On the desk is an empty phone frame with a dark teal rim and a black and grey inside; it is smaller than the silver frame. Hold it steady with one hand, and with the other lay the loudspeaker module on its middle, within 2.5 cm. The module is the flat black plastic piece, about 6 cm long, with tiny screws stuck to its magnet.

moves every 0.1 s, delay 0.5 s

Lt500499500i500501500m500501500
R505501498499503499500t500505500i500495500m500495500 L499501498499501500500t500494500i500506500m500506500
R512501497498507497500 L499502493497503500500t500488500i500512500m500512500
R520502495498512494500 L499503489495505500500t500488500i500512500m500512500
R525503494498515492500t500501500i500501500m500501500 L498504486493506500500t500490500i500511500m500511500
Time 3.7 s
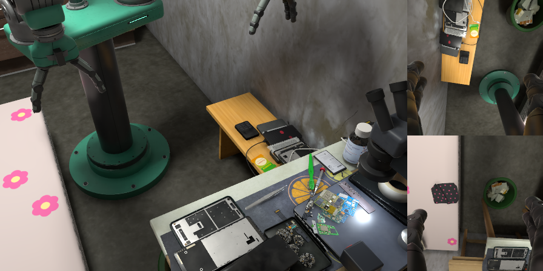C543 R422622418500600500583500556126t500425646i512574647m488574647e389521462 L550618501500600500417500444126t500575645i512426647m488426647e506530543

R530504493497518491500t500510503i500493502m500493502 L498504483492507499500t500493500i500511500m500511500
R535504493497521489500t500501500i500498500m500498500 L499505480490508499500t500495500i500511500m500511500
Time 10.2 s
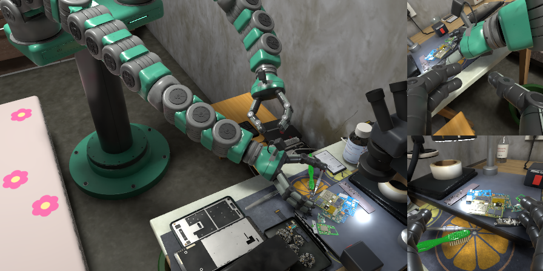C543 R564666387587523456455499411118t500432645i512567646m488568646e458631458 L543656428501540409408537515034t500526645i512475647m488475647e505593529

R500500503
hold
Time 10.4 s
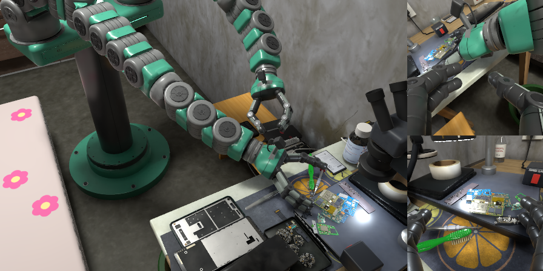C543 R564666388586523454452500412118t500432645i512567646m488568646e460630461 L543656428501540409408537515034t500526645i512475647m488475647e505593529

hold
R501500500501501499500
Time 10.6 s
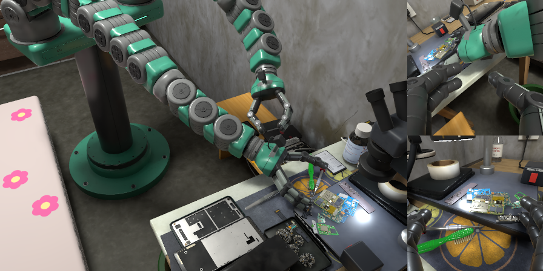C543 R564666388584523450449499414118t500432645i512567646m488568646e462630464 L543656428501540409408537515034t500526645i512475647m488475647e505593529

hold
hold
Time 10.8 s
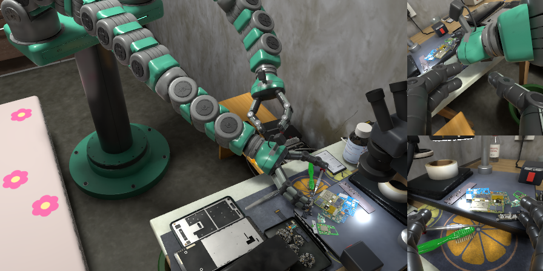C543 R564666389582523448446499416118t500432645i512567646m488568647e463631467 L543656428501540409408537515034t500526645i512475647m488475647e505593529

R501499500
R501497500500499500500m500497500
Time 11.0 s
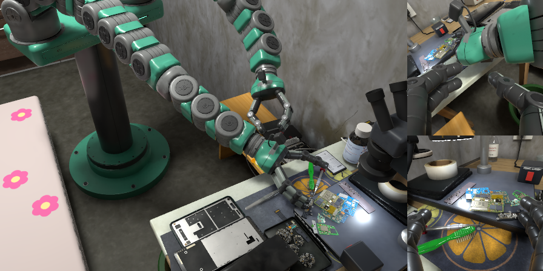C543 R563666389581523447446499416118t500432645i512567646m488567647e463631468 L543656428501540409408537515034t500526645i512475647m488475647e505593529

R500495499500497500500
R500494497501496500500m500500499
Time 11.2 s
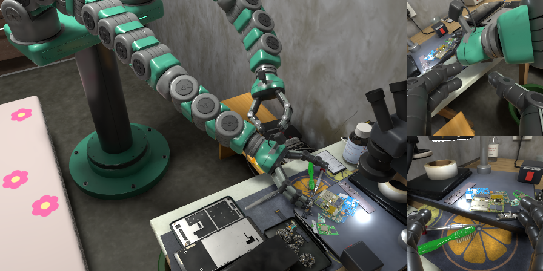C543 R564666389581523447445499416118t500432645i512567646m488567647e463631468 L543656428501540409408537515034t500526645i512475647m488475647e505593529

R501496495501495500500m500502499
R502498496500494500500
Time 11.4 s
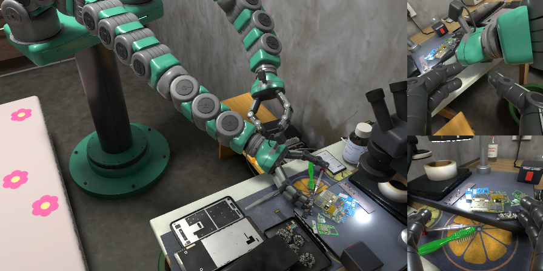C543 R564666389581523446445500417118t500432645i512567646m488567647e464631468 L543656428501540409408537515034t500526645i512475647m488475647e505593529

R501501496500494500500m500502500
R501503498500495500500
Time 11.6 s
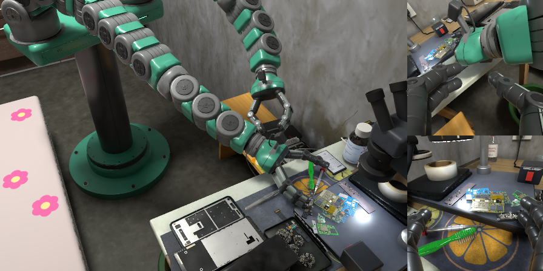C543 R564666389581523447445500416117t500432645i512567646m488566647e464631468 L543656428501540409408537515034t500526645i512475647m488475647e505593529

R500504498
R500504500
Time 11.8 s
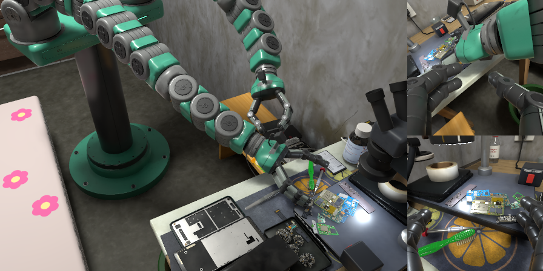C543 R564665389583523449447500415117t500432645i512567646m488565647e463629466 L543656428501540409408537515034t500526645i512475647m488475647e505593529

R499503499
Rm500499500
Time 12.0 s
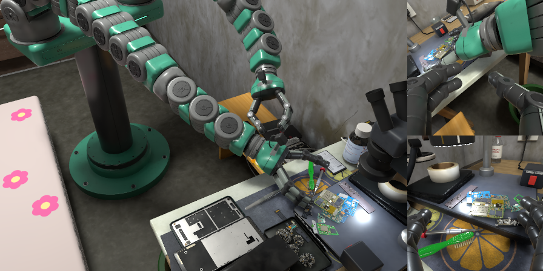C543 R564665388584523452450500413117t500432646i512567646m488566646e461628462 L543656428501540409408537515034t500526645i512475647m488475647e505593529

R500502500
hold
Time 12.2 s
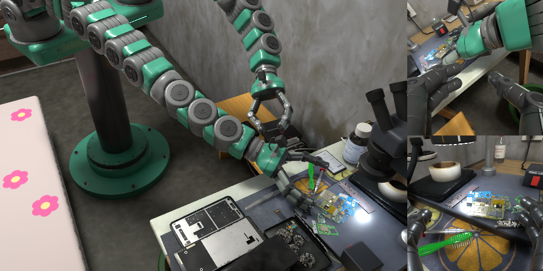C543 R564665387586524454453500412118t500432646i512567646m488567646e459629458 L543656428501540409408537515034t500526645i512475647m488475647e505593529

hold
hold
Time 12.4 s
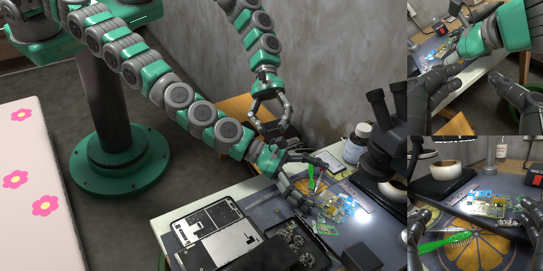C543 R565666387586524455454499411118t500432646i512567646m488568646e459630457 L543656428501540409408537515034t500526645i512475647m488475647e505593529

R500502501m500499501
hold
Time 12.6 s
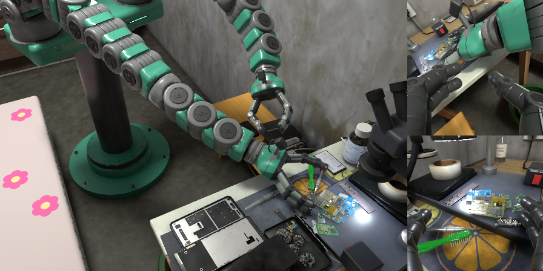C543 R564666387586523455454499411118t500432646i512567646m488567646e458630457 L543656428501540409408537515034t500526645i512475647m488475647e505593529

R500502502
hold
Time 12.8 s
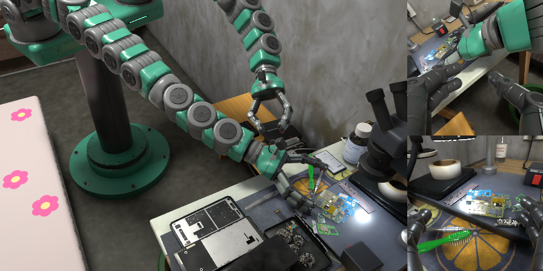C543 R564666387586523455454499411118t500432645i512567646m488567646e458631457 L543656428501540409408537515034t500526645i512475647m488475647e505593529

R500502502501501499500
R499502501501502499500
R499502503501502500500m500497501
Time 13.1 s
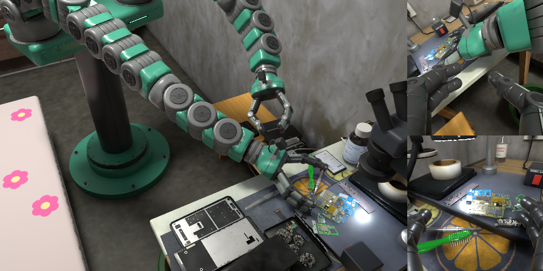C543 R565666387586523455454499411118t500432645i512567646m488567646e458631457 L543656428501540409408537515034t500526645i512475647m488475647e505593529

R499502503501502500500
R500502503501503500500
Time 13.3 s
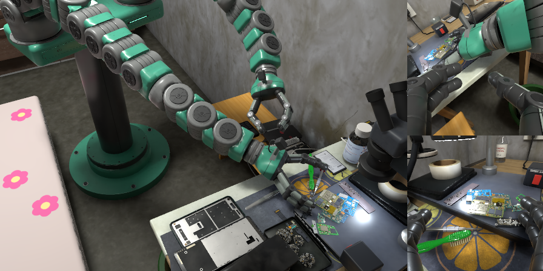C543 R564666387586523455454499411118t500432645i512567646m488567647e459630457 L543656428501540409408537515034t500526645i512475647m488475647e505593529

R500502503501503500500m500496500
R500502503501504500500
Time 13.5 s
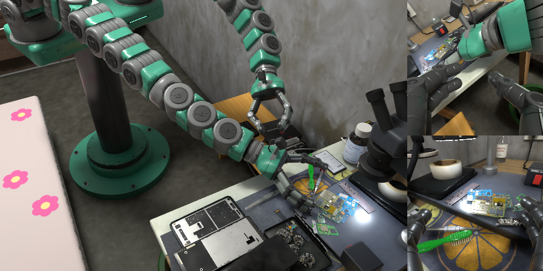C543 R565666387586523455454499411118t500432645i512567646m488568647e459631458 L543656428501540409408537515034t500526645i512475647m488475647e505593529

R500502503501504500500
R500502503501504500500
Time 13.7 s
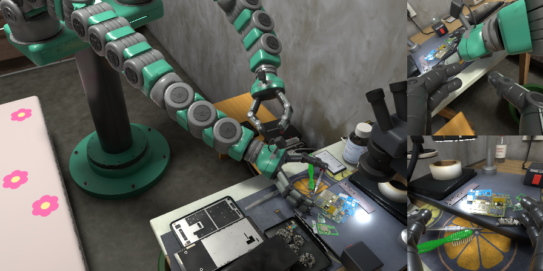C543 R564666388586523454453499412119t500432645i512567646m488569647e460630460 L543656428501540409408537515034t500526645i512475647m488475647e505593529

R500502503501503500500m500497501
R501502503501503500500
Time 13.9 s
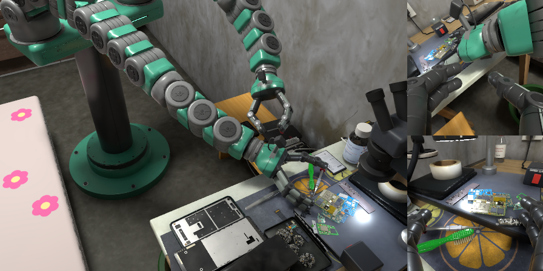C543 R564666388585523453452499412118t500432645i512567646m488568647e461630462 L543656428501540409408537515034t500526645i512475647m488475647e505593529

R500502502501504500500
hold
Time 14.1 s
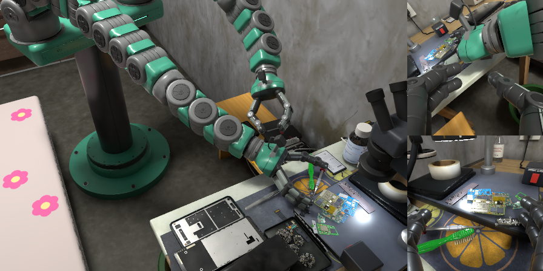C543 R564666389584523451450499413118t500432645i512567646m488567646e461630463 L543656428501540409408537515034t500526645i512475647m488475647e505593529

hold
R500502500500502499500
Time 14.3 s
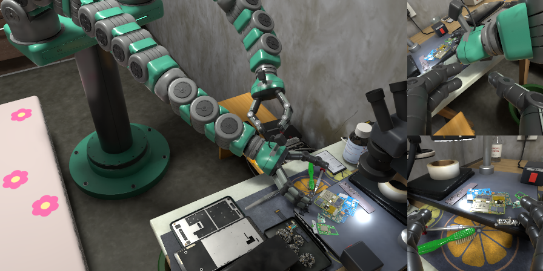C543 R564666389583523449448499414118t500432645i512567646m488566646e462630465 L543656428501540409408537515034t500526645i512475647m488475647e505593529

Rm500499501
R500502501501501500500
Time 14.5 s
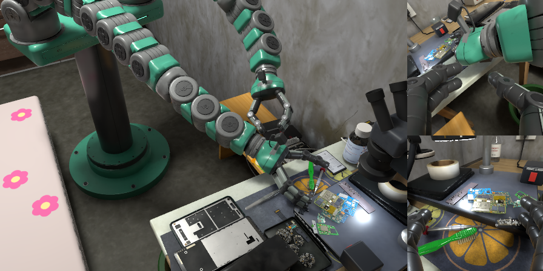C543 R564666390582523448447499415118t500432645i512567646m488567646e463631467 L543656428501540409408537515034t500526645i512475647m488475647e505593529

hold
hold
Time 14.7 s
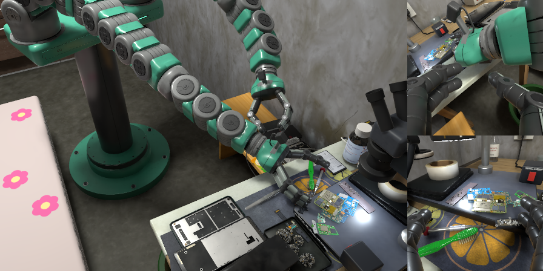C543 R564666390581523447445499416118t500432645i512567646m488567646e464631468 L543656428501540409408537515034t500526645i512475647m488475647e505593529

R499502501m500499500
R498502500
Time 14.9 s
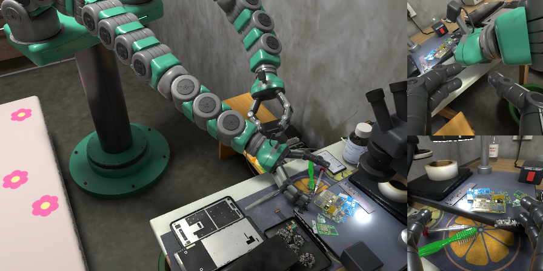C543 R564666390581523446445499417117t500432645i512567646m488566647e464632469 L543656428501540409408537515034t500526645i512475647m488475647e505593529

R497502500
Rm500499500
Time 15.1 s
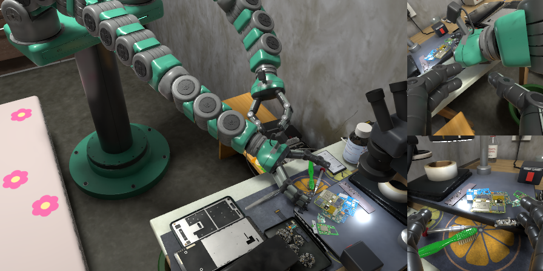C543 R564666390581523446444499417117t500432645i512567646m488566647e464632469 L543656428501540409408537515034t500526645i512475647m488475647e505593529

R497501500
R498500499t500503500i500497500m500501500
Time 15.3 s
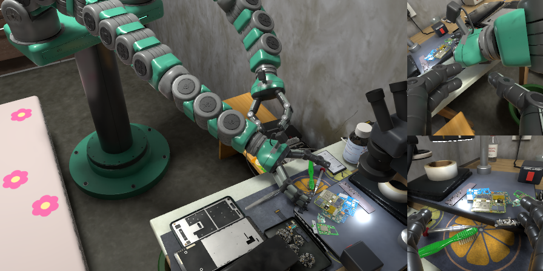C543 R564666390581523446444499417117t500432645i512567646m488566647e464632469 L543656428501540409408537515034t500526645i512475647m488475647e505593529

R498497498t500509500i500491500
R497495496t500512500i500488500
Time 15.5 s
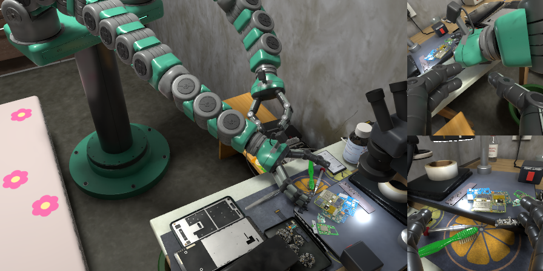C543 R564666390581523446444499417118t500432645i512567646m488567647e464631469 L543656428501540409408537515034t500526645i512475647m488475647e505593529

R495493493499499501500t500510500i500495500
R493494490498498503500t500506500i500495500m500501499
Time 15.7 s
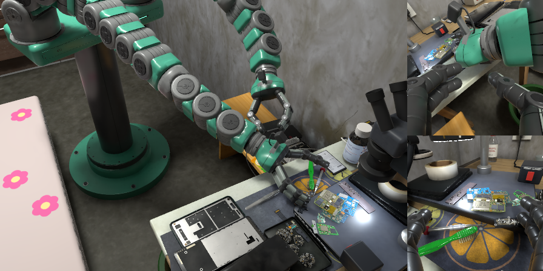C543 R564666390581523446445499417117t500432645i512567646m488566647e464631469 L543656428501540409408537515034t500526645i512475647m488475647e505593529

R491495487498497505500t500497501i500497501m500497501
R490496485498496505500t500509502i500487501m500487502
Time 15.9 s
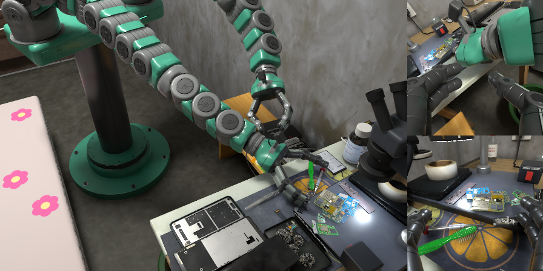C543 R563666390581523446444500417116t500432646i512566646m488565647e464631470 L543656428501540409408537515034t500526645i512475647m488475647e505593529

R489498484497496506500t500498500i500498500m500496500
R490500485497496506500t500500499m500494499
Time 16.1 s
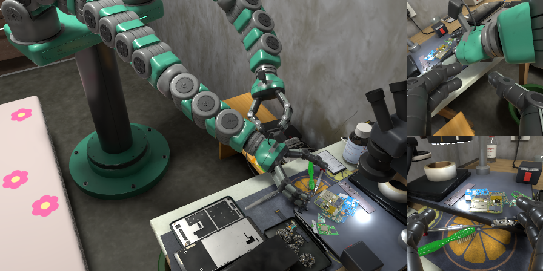C543 R563665389581523446444500417106t500439646i512559646m488566647e464630469 L543656428501540409408537515034t500526645i512475647m488475647e505593529

R490501486498496505500t500498498m500495498
R490502486498496504500m500498499
